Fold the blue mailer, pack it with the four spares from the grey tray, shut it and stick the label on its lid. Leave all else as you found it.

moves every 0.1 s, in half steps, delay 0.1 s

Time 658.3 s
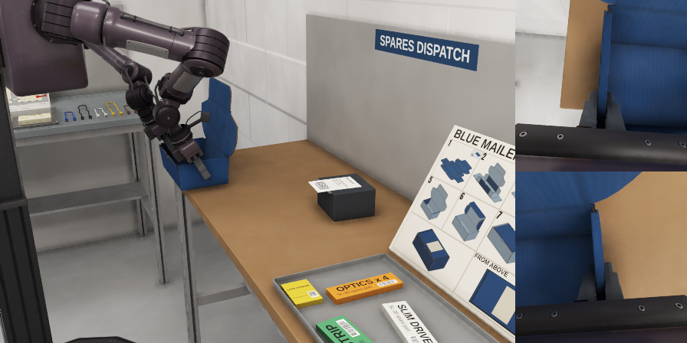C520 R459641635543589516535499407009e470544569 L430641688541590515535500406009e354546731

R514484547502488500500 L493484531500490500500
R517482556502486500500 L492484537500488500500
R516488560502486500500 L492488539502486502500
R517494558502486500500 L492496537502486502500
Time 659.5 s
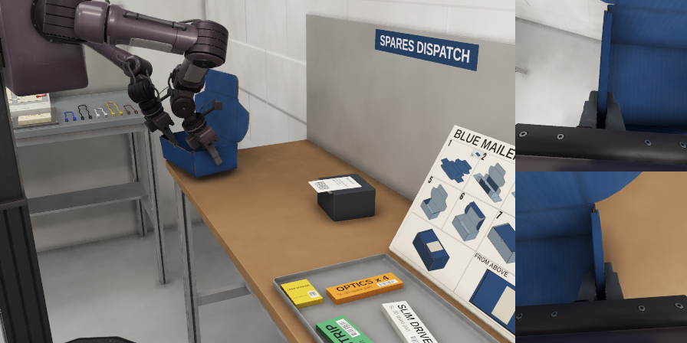C520 R466638656539589523552499415009e469541580 L428638703538590522552500414009e347543733

B505471477
L505498488502500502500 B507458466
B508449460
B508446458
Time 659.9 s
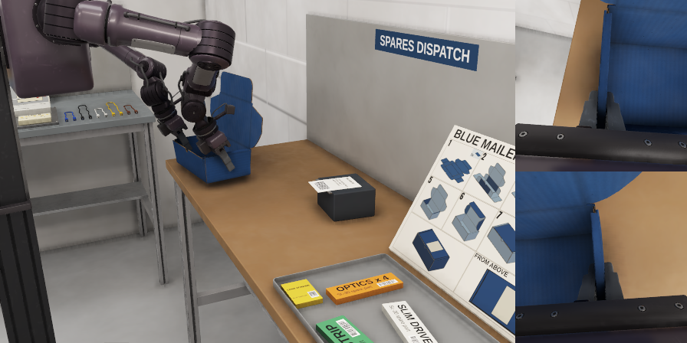C520 R479638637541589520545499411009e475541563 L444638686539590519545500411009e364543724

B508449460
B507457466
B505470476
B502485488
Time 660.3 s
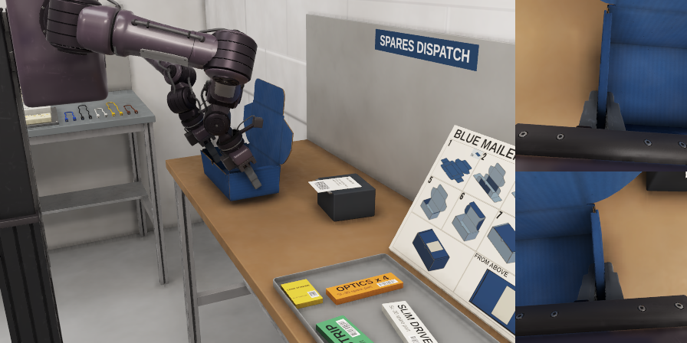C520 R497639604542589516535500406009e484541531 L468638657541590516535501406009e392543705

hold
hold
hold
hold
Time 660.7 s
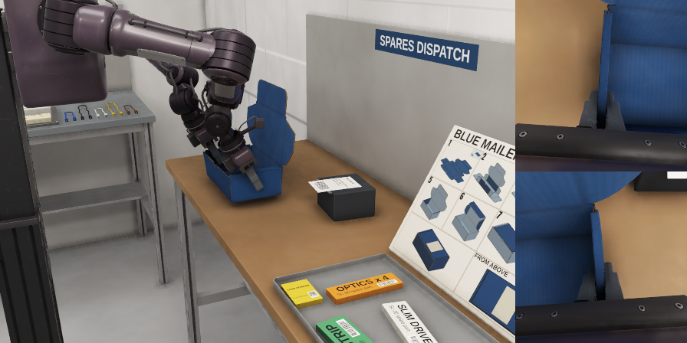C520 R497638603543589514534499406009e485541526 L468638656542590514534500406009e396543701

hold
hold
hold
hold
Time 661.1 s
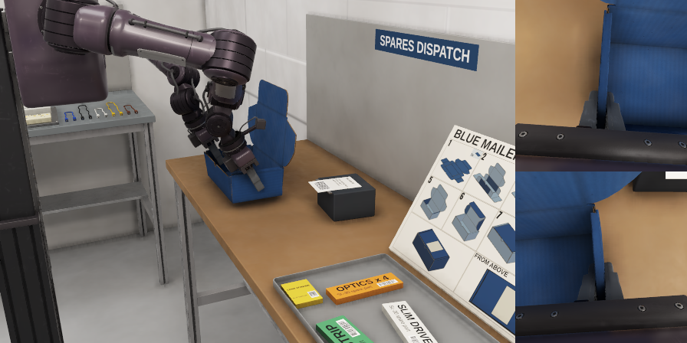C520 R498639601543589515534499406009e485541526 L469638655541590515533500406009e397543701

R496498500 L498500500500500500500
R498504500 L498504500
R498510498 L498510498
R498512496 L498512496
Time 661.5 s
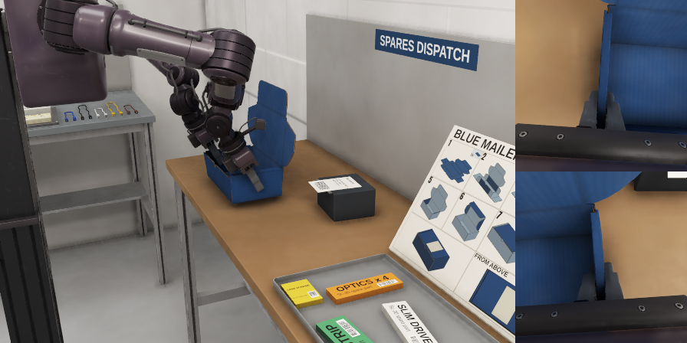C520 R497639602543589515534499406009e485541526 L469639655541590515534500406009e396543701

R498512498 L498510498
R498518498 L498506498
R498526498
R498530496500500500504
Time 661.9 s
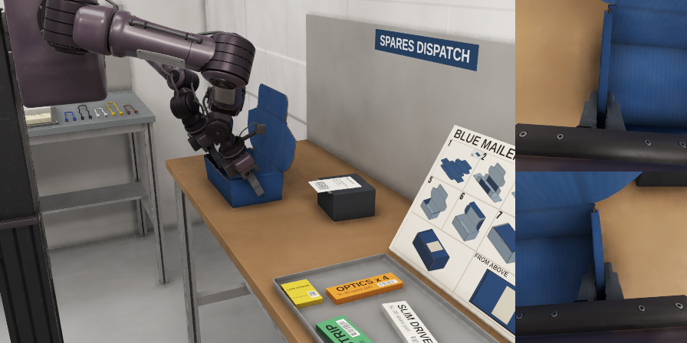C520 R497642602543589516534500406009e484542526 L469641655541590515534500406009e397544700

R498538496 L500500498500502500514
R498536496500502502500 L502500498498502500504
hold
hold
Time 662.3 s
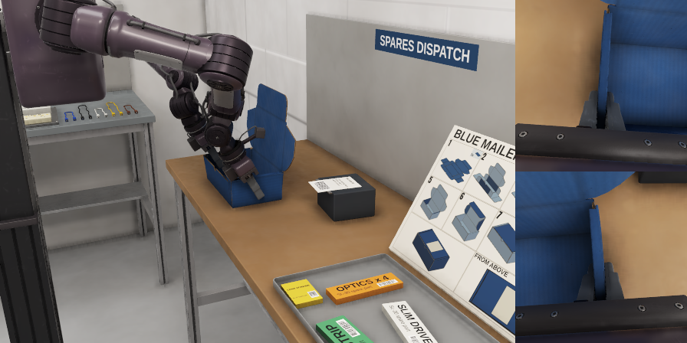C520 R497645602543589516534500406009e484544527 L468641655542590515534500406009e397544700

hold
hold
hold
hold
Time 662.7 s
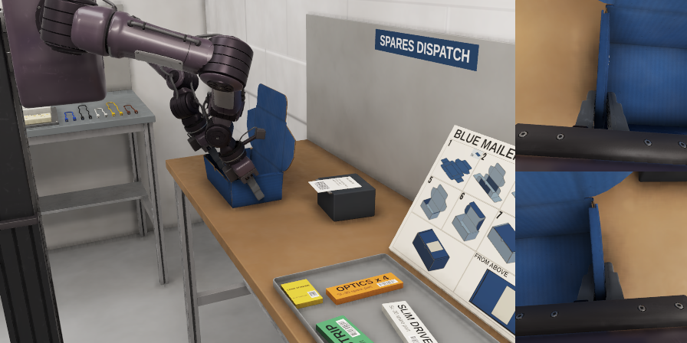C520 R497645602543589516534501406009e484544527 L469641655542590514533499406015e397544700

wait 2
L502500500
L516500505
L531500511
L541500514
L539500514
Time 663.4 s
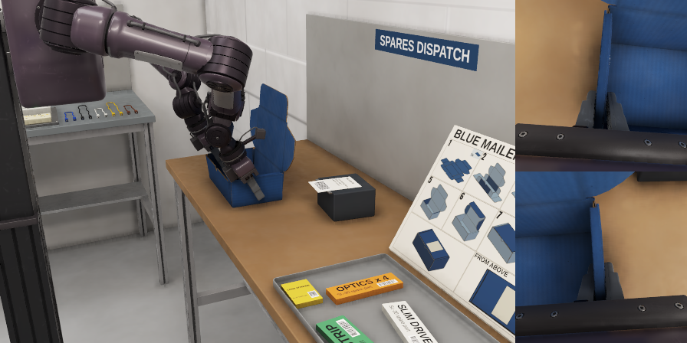C520 R497645602544589515532500405010e484544527 L471641656541590514533499406015e398544700

L527500509
hold
hold
L506500501502496498492
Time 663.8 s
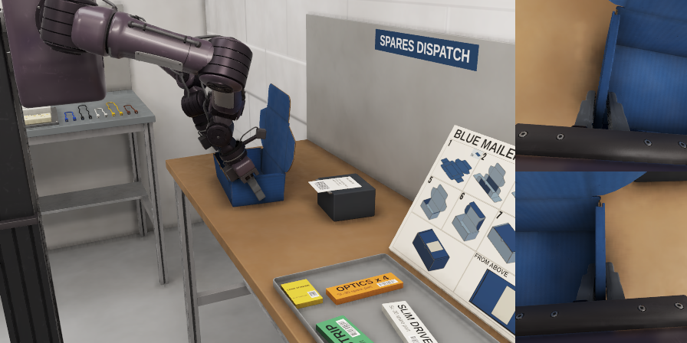C520 R498645602544589512530498405011e484545528 L476641658541590513532499405016e400544699

hold
hold
hold
hold
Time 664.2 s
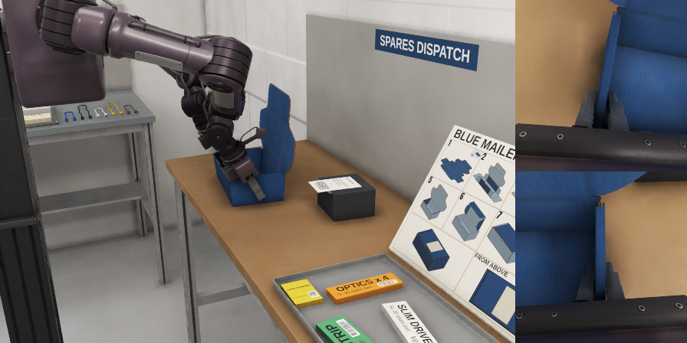C520 R498645602544589513530498405011e483545528 L476641658541590513533499406016e400544699

L506502499
hold
L506502499502498500495
hold
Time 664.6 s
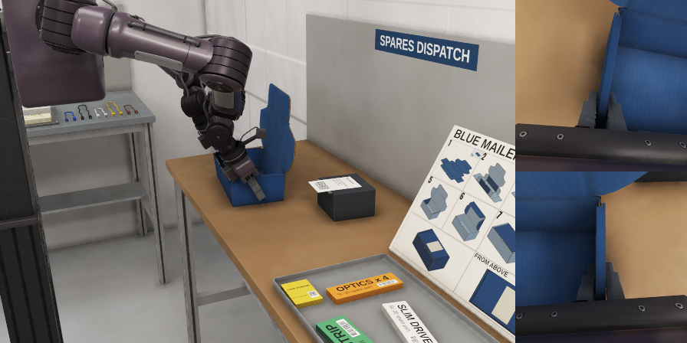C520 R498645602544589513530498405011e484545528 L476641658542590513532499405011e400544699

hold
L506502499504496500521
hold
hold
hold
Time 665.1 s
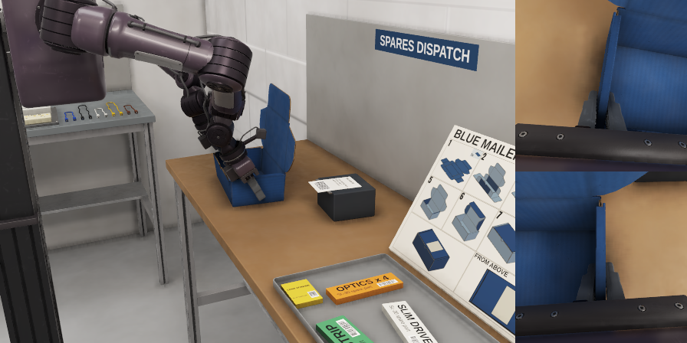C520 R498645602544589513531499405011e484545528 L476641658542590513531499405015e399544700

hold
hold
hold
hold
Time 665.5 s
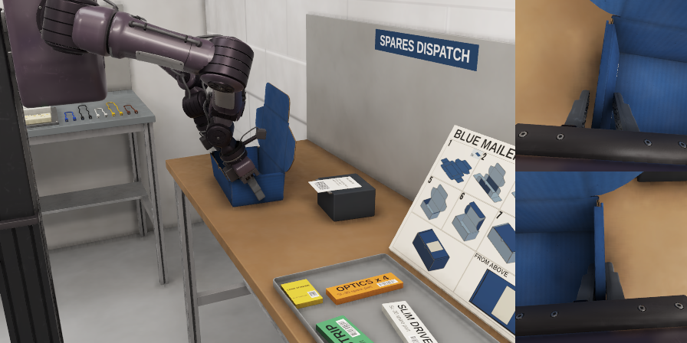C520 R498645602543589515532500405010e484544527 L477641658542590514533500406032e401545699

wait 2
L502498498
L512498503500504500500
L521498508500510498500
L525498510500512498500
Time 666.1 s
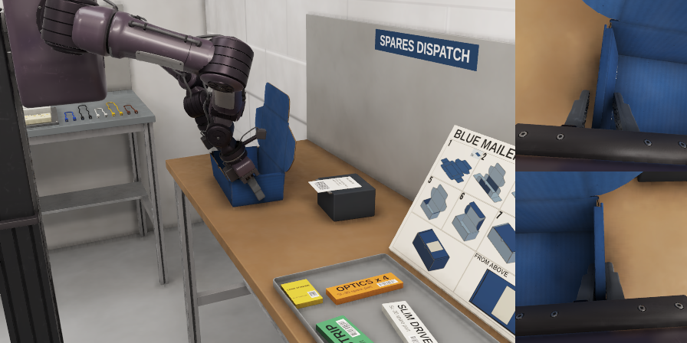C520 R498645602543589515532500405010e484544527 L479641659542590513531500405032e401544699

L523498510500510498500
L516498505
hold
hold
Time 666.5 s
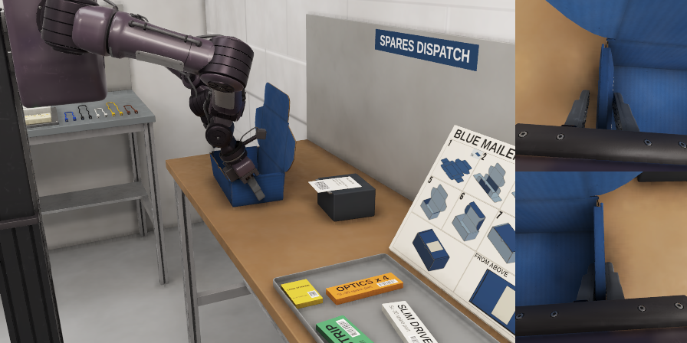C520 R498645602543589515532500405010e484544527 L483641660544589511525499403032e401544699

hold
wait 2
L500502498
hold
hold
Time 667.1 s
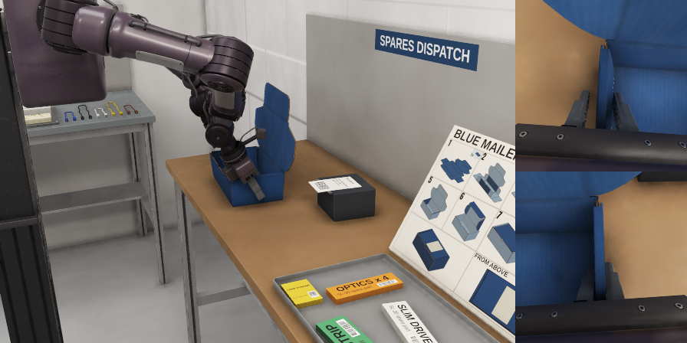C520 R498645602543589515532500405010e484544527 L483641660544589511525499403032e401544699

hold
L498504498520494506504
L496506500535488509500
L500498504528494507500
L499492510514504503473
